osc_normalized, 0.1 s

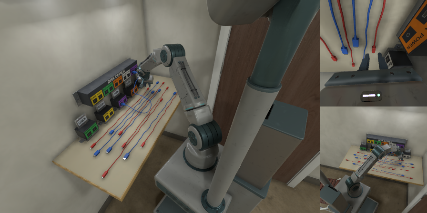R 690 -291 50, 31 -40 -86, 85 52 6, 25. Base. Camera -93 442 676, 52 -58 -62, -77 -64 -4

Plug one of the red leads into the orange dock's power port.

[0.008, 0.000, -0.006, 0.000, 0.000, 0.000, 0.55, 0.000, 0.000, 0.000]
